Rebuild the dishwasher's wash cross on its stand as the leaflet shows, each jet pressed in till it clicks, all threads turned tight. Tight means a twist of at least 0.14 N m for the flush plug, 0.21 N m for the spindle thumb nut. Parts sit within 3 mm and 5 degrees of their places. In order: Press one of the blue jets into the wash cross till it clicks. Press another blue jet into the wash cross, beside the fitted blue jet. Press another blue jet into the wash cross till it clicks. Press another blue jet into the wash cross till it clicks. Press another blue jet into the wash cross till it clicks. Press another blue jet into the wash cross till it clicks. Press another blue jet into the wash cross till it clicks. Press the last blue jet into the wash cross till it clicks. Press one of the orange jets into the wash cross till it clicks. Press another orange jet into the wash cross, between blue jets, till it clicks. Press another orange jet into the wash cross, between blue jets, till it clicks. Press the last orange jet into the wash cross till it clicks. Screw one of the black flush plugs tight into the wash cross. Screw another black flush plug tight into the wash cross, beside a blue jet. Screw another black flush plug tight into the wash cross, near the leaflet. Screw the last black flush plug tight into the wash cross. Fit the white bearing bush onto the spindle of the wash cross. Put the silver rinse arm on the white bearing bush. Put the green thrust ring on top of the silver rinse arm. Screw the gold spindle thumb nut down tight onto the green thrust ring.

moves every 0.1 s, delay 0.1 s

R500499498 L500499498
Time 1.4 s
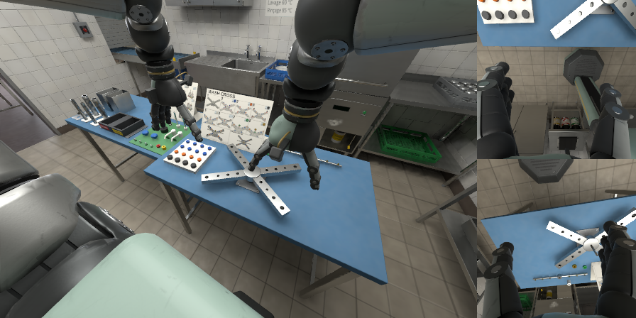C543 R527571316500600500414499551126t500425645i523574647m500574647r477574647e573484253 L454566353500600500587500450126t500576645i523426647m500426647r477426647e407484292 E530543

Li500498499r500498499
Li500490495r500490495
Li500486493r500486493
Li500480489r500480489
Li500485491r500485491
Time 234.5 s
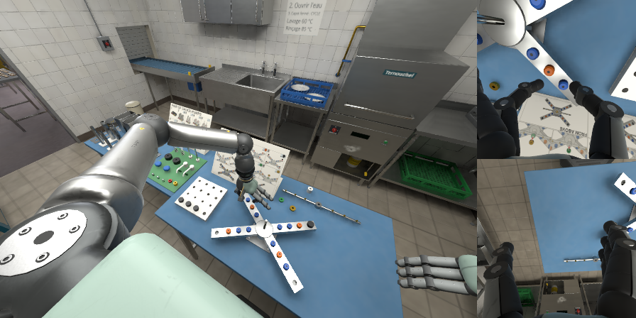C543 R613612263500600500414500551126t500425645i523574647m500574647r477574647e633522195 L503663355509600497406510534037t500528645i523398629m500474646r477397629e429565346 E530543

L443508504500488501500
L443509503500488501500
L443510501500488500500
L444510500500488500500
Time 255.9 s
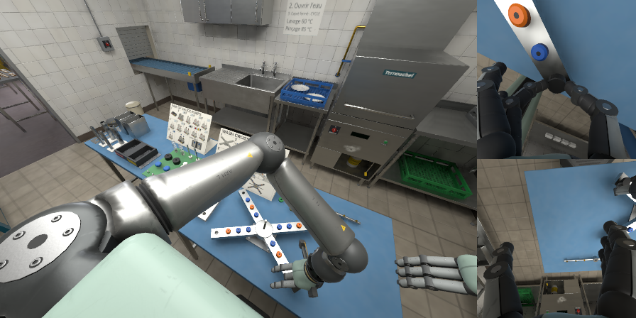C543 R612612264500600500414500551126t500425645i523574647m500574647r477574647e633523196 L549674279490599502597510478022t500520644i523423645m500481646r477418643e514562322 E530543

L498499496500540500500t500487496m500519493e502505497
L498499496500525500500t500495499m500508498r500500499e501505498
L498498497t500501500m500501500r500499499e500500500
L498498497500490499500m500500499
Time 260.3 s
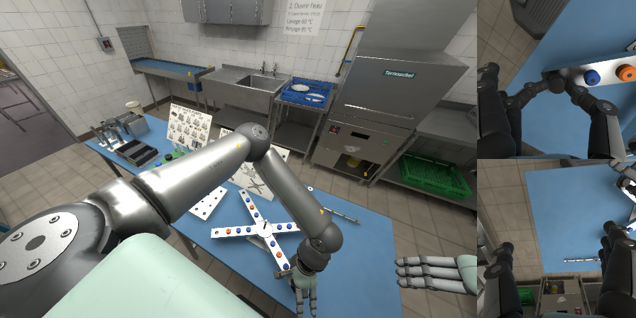C543 R612612264500600500414500551126t500425645i523574647m500574647r477574647e633523196 L549675279499600490510510599022t500521644i523416642m500482646r477416643e508558328 E530543

L501499498500555499500
L501499497500555499500i500503501e511499489
L501499496500555499500e510507490
L501499496500555499500e507511492
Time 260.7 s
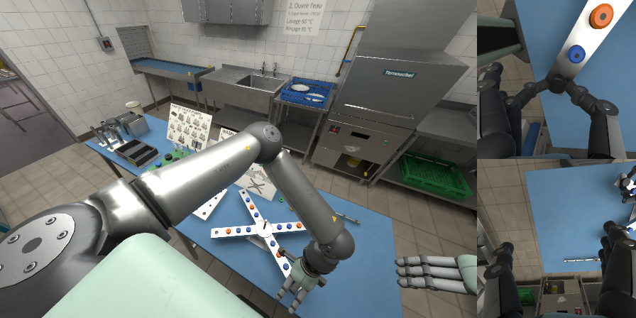C543 R612612264500600500414500551126t500425645i523574647m500574647r477574647e633522196 L549674279492599494580510559022t500521644i523420644m500482646r477416643e512558324 E530543

L501499496500555499500i500502501e504517494
L500499496500555499500e504514494
L499499495500555499500e505509493
L499499495500553499500e507502492
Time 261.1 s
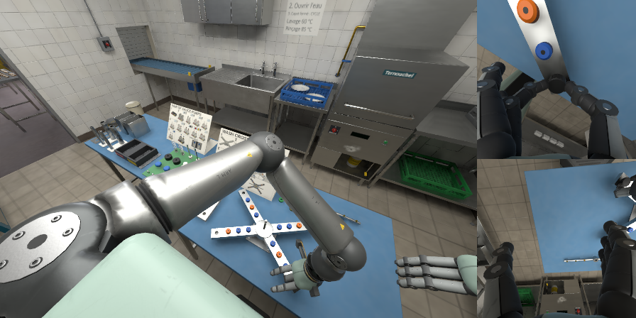C543 R612612264500600500414500551126t500425645i523574647m500574647r477574647e633523196 L549675279490599501599510491022t500521644i523422645m500481646r477416643e513562322 E530543

L499499495500546500500e504503495
L498499496500535500500t500491497m500515495r500497498e502505497
L498499496500518499500t500498499m500504499r500499500
L498498496499501499500t500501500m500500499
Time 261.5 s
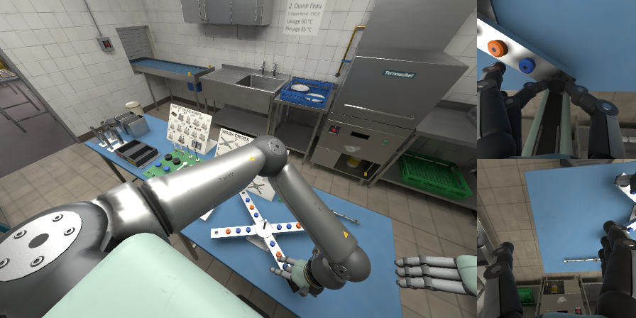C543 R612612264500600500414500551126t500425645i523574647m500574647r477574647e633523196 L549675279492599507576511436022t500521644i523422645m500481646r477416643e515564320 E530543

L498498497499483500500m500500499
L499499498500467500500t500502500
L499500499500455500500m500501500r500501501
L499499501500447500500t500504500i500495498m500497500r500497498
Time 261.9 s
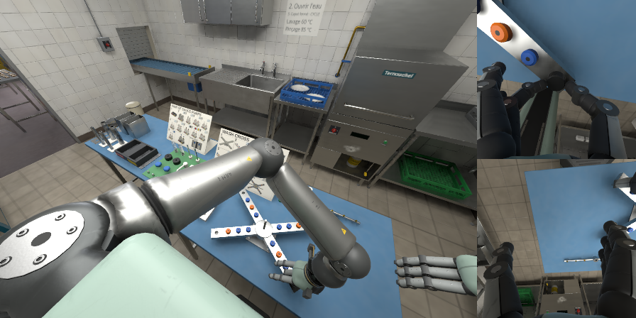C543 R612612264500600500414500551126t500425645i523574647m500574647r477574647e633523196 L549675278491600504593510464026t500522644i523422645m500479646r477415643e513566322 E530543

L499499502500446500500e488512509
L499500501500446501500i500494497r500495497e491504508
L499499500500446501500i500488493r500494496
L499499500500446500500t500501500i500485490r500489493e486508510
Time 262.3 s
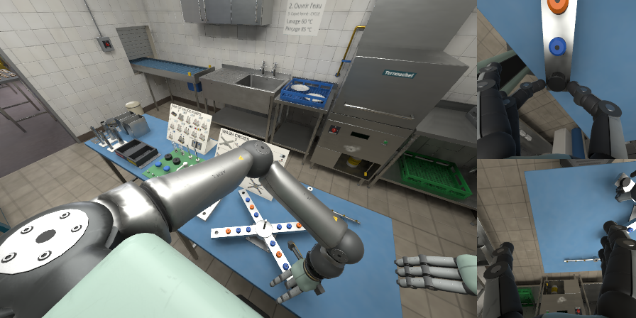C543 R612612264500600500414500551126t500425645i523574647m500574647r477574647e633522196 L549674278491599496589510544032t500525644i523416643m500476646r477414642e508571325 E530543

L498500501500445500500i500486490r500486489e486505510
L498499501500446500500i500491493
L498499501500445500500i500494495
L497500500500445500500i500496496r500494495e484514507
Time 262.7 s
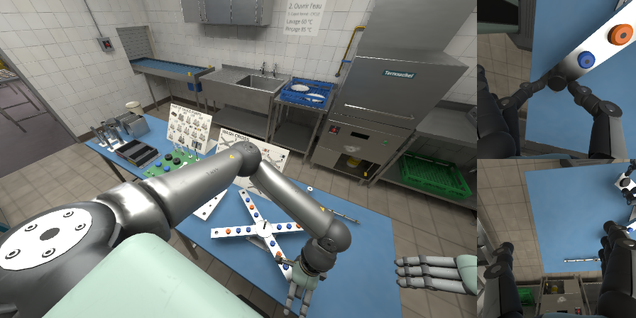C543 R612612264500600500414500551126t500425645i523574647m500574647r477574647e633523196 L549674278497600491528510595033t500526645i523401632m500476646r477404635e502575330 E530543

L497500500500446500500r500494495e490501507
L498499499499446500500r500493494
L498499499499446500500r500496496e491509503
L498499499500446501500e498502501
